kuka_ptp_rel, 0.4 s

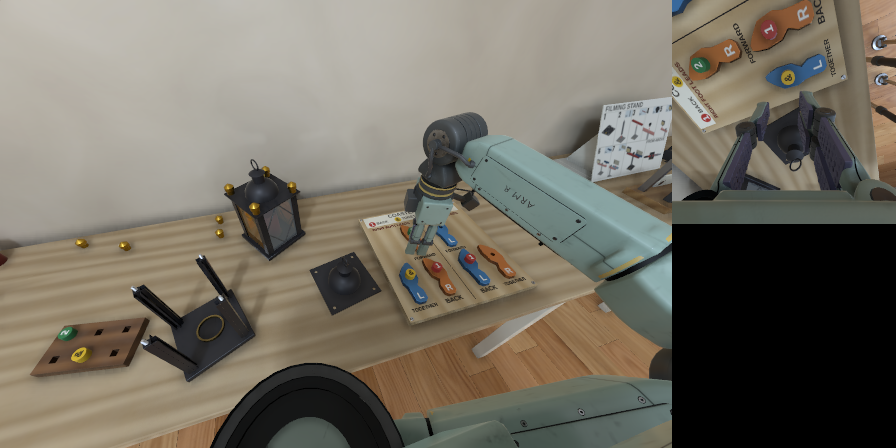R joints 105 105 -75 115 -71 96 126, 524 -293 165, 1 -1 -100, -92 38 -1, 34. Torso joints 598. Base. Camera 234 -21 571, 68 -19 -71, -27 -96 0

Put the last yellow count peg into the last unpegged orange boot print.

PTP_REL {A1 -5.89, A2 4.76, A3 8.38, A4 8.36, A5 9.48, A6 0.35, A7 6.94}
